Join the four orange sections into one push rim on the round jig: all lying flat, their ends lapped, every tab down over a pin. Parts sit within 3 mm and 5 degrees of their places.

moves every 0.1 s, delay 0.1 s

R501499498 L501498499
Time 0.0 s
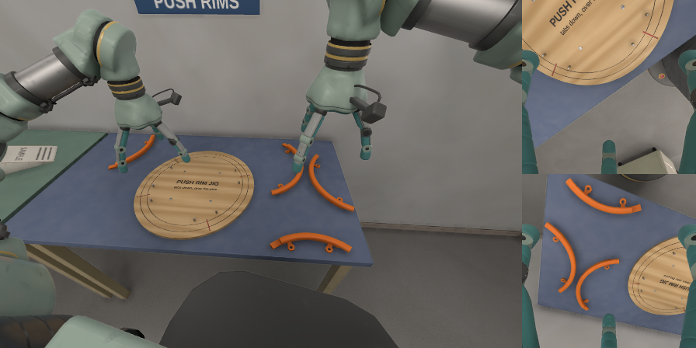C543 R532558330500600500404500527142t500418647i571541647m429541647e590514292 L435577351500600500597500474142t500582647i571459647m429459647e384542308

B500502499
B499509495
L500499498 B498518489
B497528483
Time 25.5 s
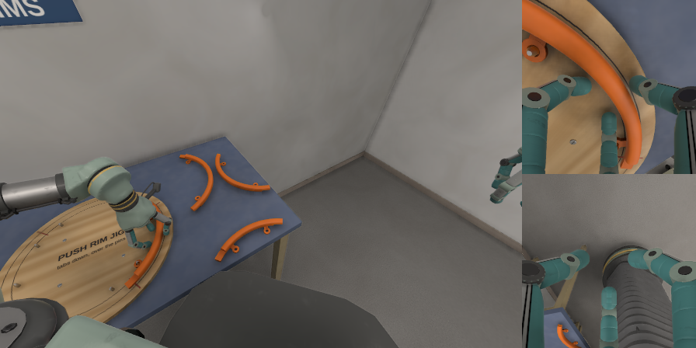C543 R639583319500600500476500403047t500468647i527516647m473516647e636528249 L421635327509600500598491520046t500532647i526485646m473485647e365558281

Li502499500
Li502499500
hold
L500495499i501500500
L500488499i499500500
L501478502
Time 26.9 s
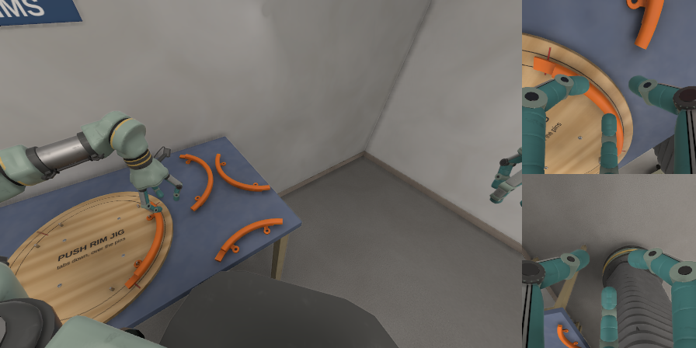C543 R639583319500600500476500403047t500468647i527516647m473516647e636528248 L429617351506600500596494526048t500532647i527484646m472484647e377561301

L523496562500494503500
L523499562500494503500
L522502562501495502500
L522505562501495502500
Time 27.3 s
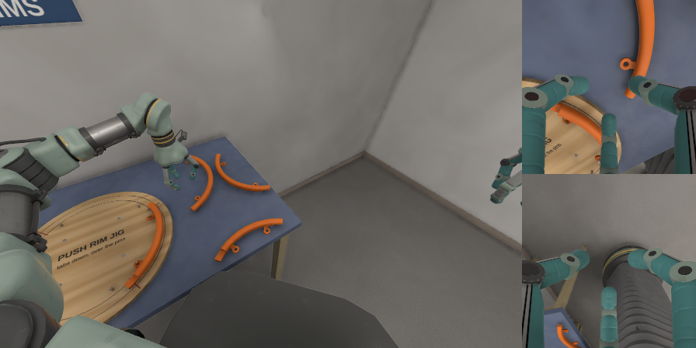C543 R639583319500600500476500403047t500468647i527516647m473516647e636528248 L436617369503600499595497532048t500532647i527484646m472484647e388562313

L521509561501495502500
L520513557501495503500
L517517549501496502500
L513519537501497502500
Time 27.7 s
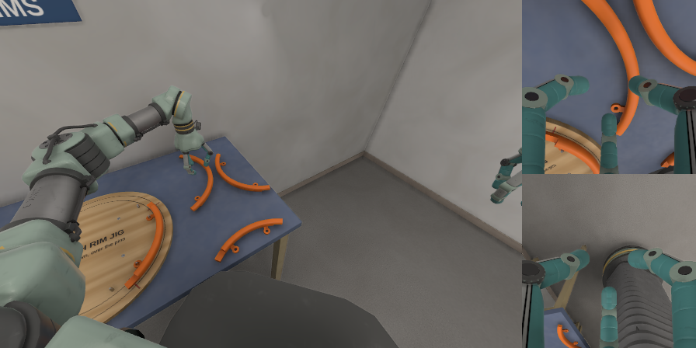C543 R639583319500600500476500403047t500468647i527516647m473516647e636528248 L443620389501600499593499537048t500532647i527484646m472484647e406562326

L508519523
L503516512
hold
hold
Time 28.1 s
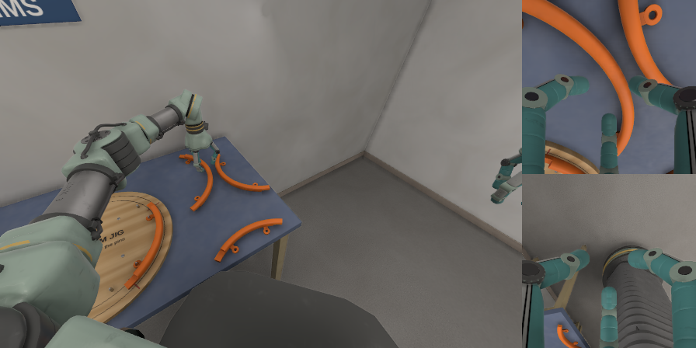C543 R639583319500600500476500403047t500468647i527516647m473516647e636528248 L446626398500600499592501539048t500532647i527484646m472484647e420564331

hold
hold
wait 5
L499503497
L499509497500499500500
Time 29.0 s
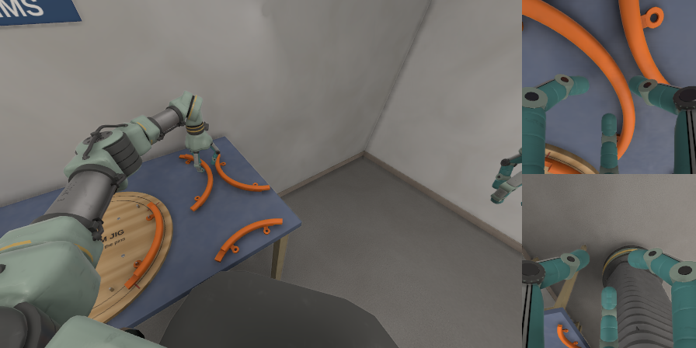C543 R639583319500600500476500403047t500468647i527516647m473516647e636528248 L446627398500600500592500539048t500532647i527484646m472484647e421565332

L499516497
L499520498
L499521498
L499519499t500496500i497502500m504502500
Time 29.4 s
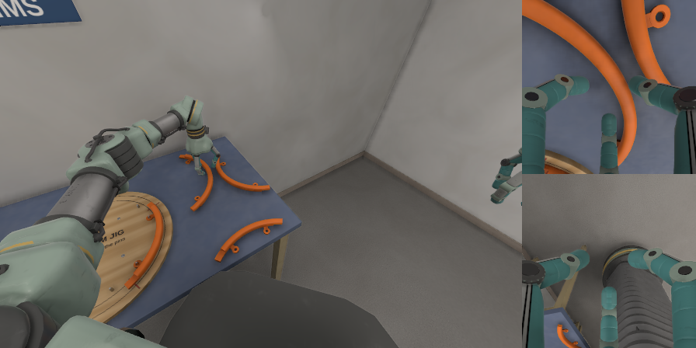C543 R639583319500600500476500403047t500468647i527516647m473516647e636528248 L445632398500600500592500540048t500532647i527484646m472484647e421568331

L499515498t500488500i490506500m511506500
L500510499t500488500i490506500
L500506498t500488500i490506500m511506500
Lt500498499i497502499m503502499
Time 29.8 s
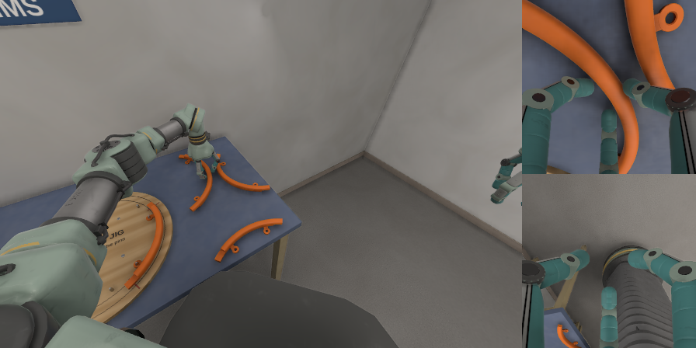C543 R639583319500600500476500403047t500468647i527516647m473516647e636528248 L445637398500600500592500540031t500523647i520488647m480488647e422570331

Lt500488493i485509491m515510490
Lt500478486i474517480m527517479
Lt500472482i469519474m531520473
L499498499i478518480m523518480
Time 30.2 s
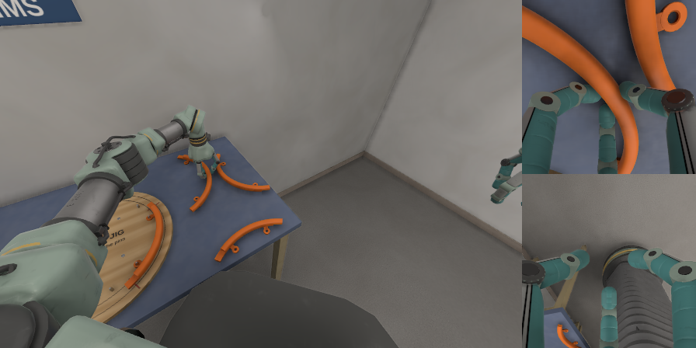C543 R639583319500600500476500403047t500468647i527516647m473516647e636528248 L445638398500600500592500540016t500520645i510490643m490490643e422571331

Lt500472484i479518482m521519482
hold
Lm521519481
hold
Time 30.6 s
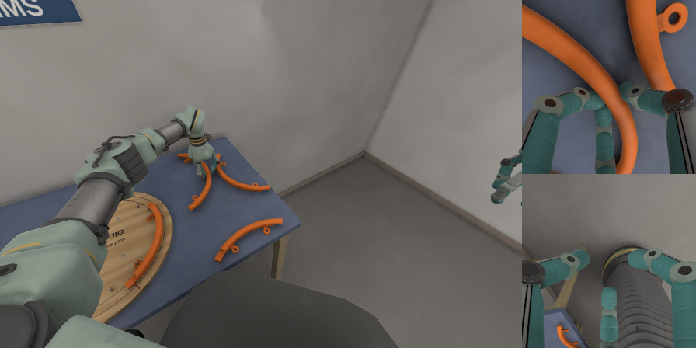C543 R639583319500600500476500403047t500468647i527516647m473516647e636528248 L445638398500600500592500540012t500519645i506490641m495490641e422571331

hold
L500490498
L499480498501499500500
L494466496501497500500i479518480
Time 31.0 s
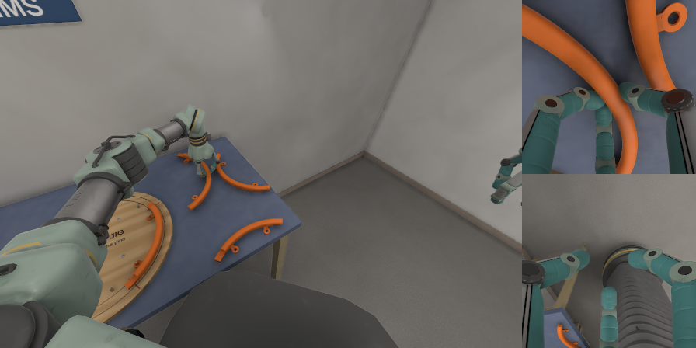C543 R639583319500600500476500403047t500468647i527516647m473516647e636528248 L445637398500600500592500540012t500519645i506490642m495490641e422571331

L486458492501493500500
L468458484500484500500
L451464476500475500500
L436474470500468499500
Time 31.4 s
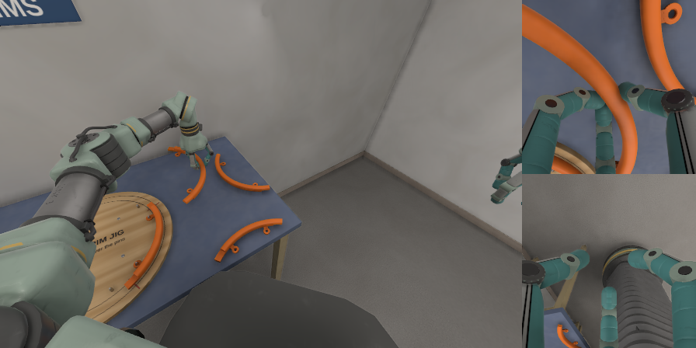C543 R639583319500600500476500403047t500468647i527516647m473516647e636528248 L437623394499600501585500553012t500519645i506490641m495490641e410563328

L431481467500464499500
L429488466500463499500
L429493466500463500500
L429496466500463500500
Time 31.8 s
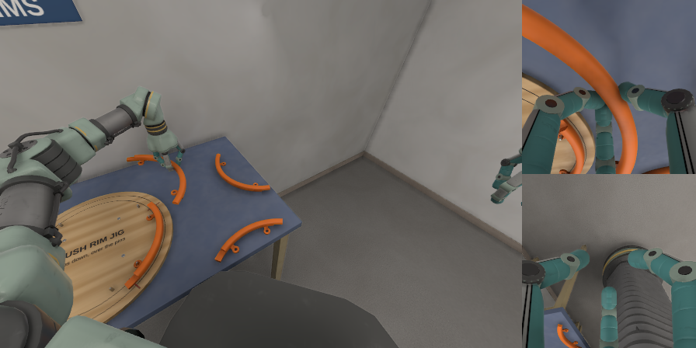C543 R639583319500600500476500403047t500468647i527516647m473516647e637528248 L414619384500600501556499583012t500519645i506490641m495490641e391562316

L429499466501463500500
L428501466501463500500
L428504466501463500500
L429507466500463499500
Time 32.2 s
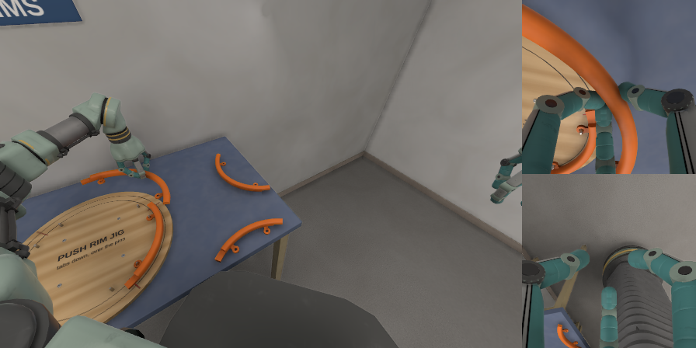C543 R639583319500600500476500403047t500468647i527516647m473516647e637528248 L391619373500600502517498599012t500519645i506490641m495490641e378561302

L431511467500463499500
L438514470500467499500
L447517474501472500500
L463517481501480500500
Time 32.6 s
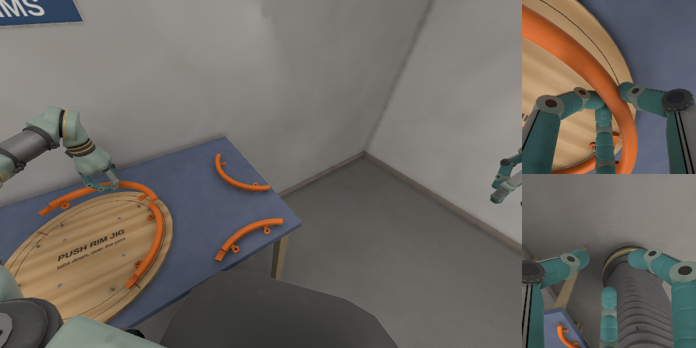C543 R639583319500600500476500403047t500468647i527516647m473516647e637528248 L371623365500600502482498598012t500519645i506490641m495490641e372561294

L476516488501488501500
L489511494500494500500
hold
hold
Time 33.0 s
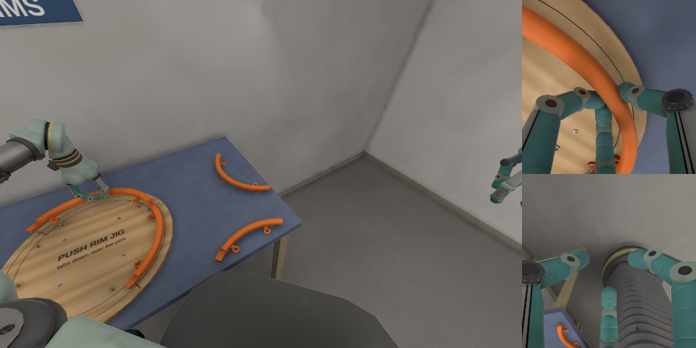C543 R639583319500600500476500403047t500468647i527516647m473516647e637528248 L363629361500600503467497594012t500519645i506490641m495490641e369561289

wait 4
L502498499
hold
hold
hold
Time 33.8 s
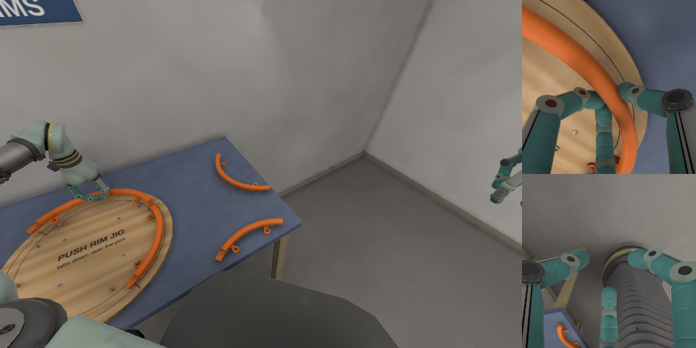C543 R639583319500600500476500403047t500468647i527516647m473516647e637528248 L363629361500600503467497594012t500519645i506490641m495490641e369561289

hold
L500499499501500501500
L500501499502500501500
L500503499503500502500
L500504499504500502500
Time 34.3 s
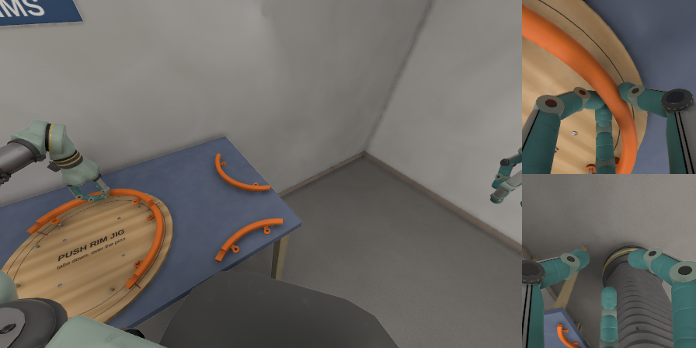C543 R639583319500600500476500403047t500468647i527516647m473516647e637528248 L363629361499600504467496594012t500519645i506490641m495490641e369561289

L500505499m521520479
L500505499
L500505500
L500505500
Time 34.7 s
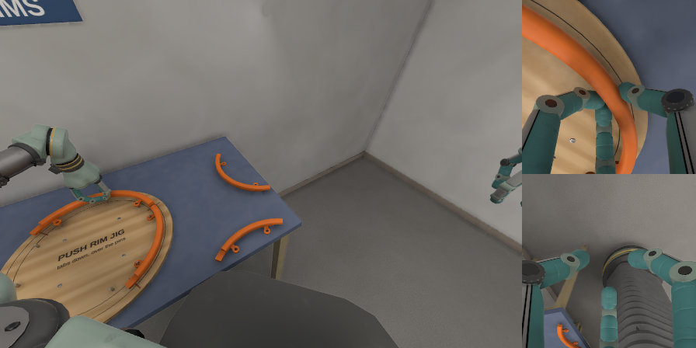C543 R639583319500600500476500403047t500468647i527516647m473516647e637528248 L363632361497600507467493594012t500519645i506490641m495490641e369562288

L501505499
L501505498
L501504498
L501504499
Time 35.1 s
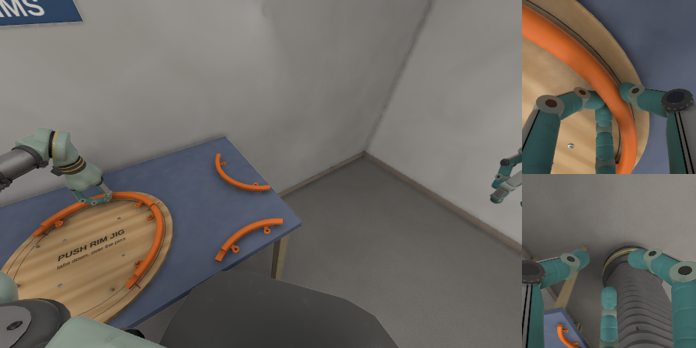C543 R639583319500600500476500403047t500468647i527516647m473516647e637528248 L363634361497600507467493594012t500519645i506490641m495490641e369562288

L500504499
hold
hold
hold
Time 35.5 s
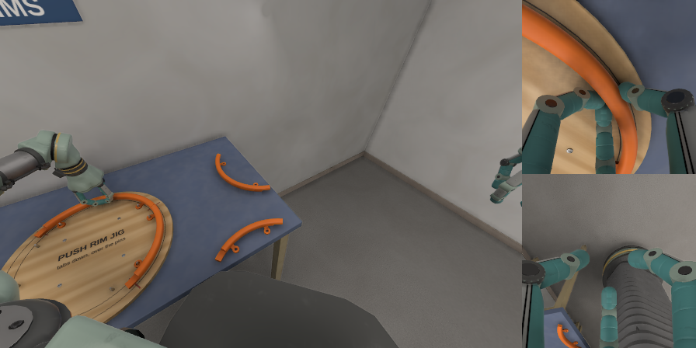C543 R639583319500600500476500403047t500468647i527516647m473516647e637528248 L363635361497600507467493594012t500519645i506490642m495490641e369563288

Lt500476487i480516482m520516482
Lt500488495i490508493m509509493
L501497499t500501500i500500501m500500501
Lt500502500i501499500m499499500
Lt500502500i502499500m498499500
L500498499t500503499i503498499m497498499
Lt500510500i512495502m487495502
